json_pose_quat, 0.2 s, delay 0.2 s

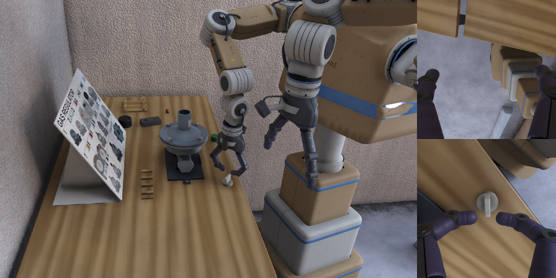R 329 -59 43, 0 0 -100, -53 85 0, 22, tips 0 -19 130, 0 19 130. L 398 295 320, 0 0 -100, 0 -100 0, 126, tips 0 75 146, 0 -74 147. Base. Camera 810 786 714, -38 -78 -49, -91 40 5
{"right": {"position": [0.329, -0.059, 0.043], "rotation": [0.001, 0.276, -0.961, 0.001], "gripper": 0.022, "thumb": [0.000, -0.019, 0.130], "index": [0.000, 0.019, 0.130]}, "left": {"position": [0.398, 0.295, 0.320], "rotation": [0.000, -1.000, 0.000, 0.001], "gripper": 0.126, "thumb": [0.000, 0.075, 0.146], "index": [0.000, -0.074, 0.147]}, "base": [0.000, 0.000, 0.000]}

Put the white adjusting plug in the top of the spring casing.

{"right": {"position": [0.328, -0.059, 0.015], "rotation": [0.003, 0.317, -0.948, 0.002], "gripper": 0.009, "thumb": [0.000, -0.014, 0.130], "index": [0.000, 0.011, 0.130]}}
